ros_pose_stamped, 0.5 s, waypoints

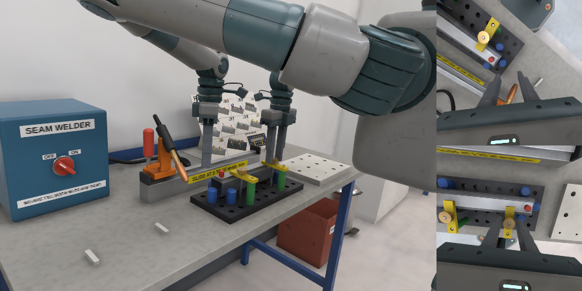R 453 -117 120, 0 0 -100, -6 -100 0, 39. L 494 155 157, 0 0 -100, -70 71 0, 44. Base. Camera -98 726 444, 67 -69 -28, -71 -71 6
right_pose: {position: {x: 0.4527, y: -0.1171, z: 0.1197}, orientation: {x: -1.000, y: 0.028, z: 0.002, w: 0.002}}
right_gripper: {position: 0.0389}
left_pose: {position: {x: 0.4937, y: 0.1552, z: 0.1569}, orientation: {x: -0.379, y: 0.925, z: 0.000, w: 0.000}}
left_gripper: {position: 0.0442}
base: {forward: 0.0000, left: 0.0000, turn_left: 0.000}

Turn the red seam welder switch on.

right_pose: {position: {x: 0.4528, y: -0.1168, z: 0.1203}, orientation: {x: -0.832, y: -0.555, z: 0.000, w: 0.001}}
left_pose: {position: {x: 0.4939, y: 0.1546, z: 0.1571}, orientation: {x: -0.377, y: 0.926, z: 0.000, w: 0.000}}
